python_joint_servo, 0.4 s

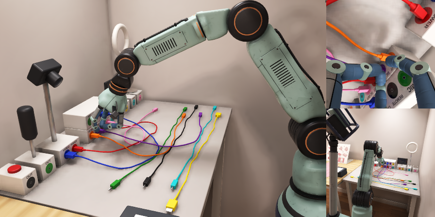R joints -9 15 87 -9 39 14, 626 77 59, 44 0 -90, 90 1 44, 12, tips 0 -7 132, 15 9 147, -15 9 146. Torso joints 51. Base. Camera 149 843 446, 30 -89 -35, -95 -32 -2
arm.servo_j([-0.161, 0.266, 1.516, -0.164, 0.677, 0.237])
arm.gripper.move(0.012)
arm.move_thumb(0.000, -0.007, 0.132)
arm.move_index(0.015, 0.009, 0.147)
arm.move_middle(-0.015, 0.009, 0.146)
torso.move(0.051)
base.move(0.000, 0.000, 0.000)

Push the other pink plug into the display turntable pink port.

arm.servo_j([-0.159, 0.251, 1.526, -0.184, 0.688, 0.282])
arm.gripper.move(0.006)
arm.move_thumb(0.000, -0.020, 0.136)
arm.move_index(0.004, 0.003, 0.134)
arm.move_middle(-0.004, 0.003, 0.134)
